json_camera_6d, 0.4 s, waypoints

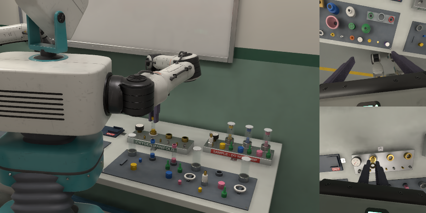R -27 55 1536, -3 94 34, 80 23 -55, 17. L -417 -26 1296, -3 94 34, 100 6 -7, 128. Base. Camera 1435, 3 -94 -34
{"right": {"position": [-0.027, 0.055, 1.536], "rotation": [0.594, -0.258, 0.762, 0.804, 0.226, -0.550], "gripper": 0.017}, "left": {"position": [-0.417, -0.026, 1.296], "rotation": [0.090, -0.336, 0.938, 0.996, 0.057, -0.075], "gripper": 0.128}, "base": [0.000, 0.000, 0.000]}

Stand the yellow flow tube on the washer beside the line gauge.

{"right": {"position": [-0.027, 0.056, 1.536], "rotation": [0.593, -0.259, 0.762, 0.805, 0.222, -0.551], "gripper": 0.027}, "left": {"position": [-0.417, -0.026, 1.296], "rotation": [0.090, -0.336, 0.938, 0.996, 0.057, -0.075], "gripper": 0.128}, "base": [-0.001, 0.000, 0.000]}
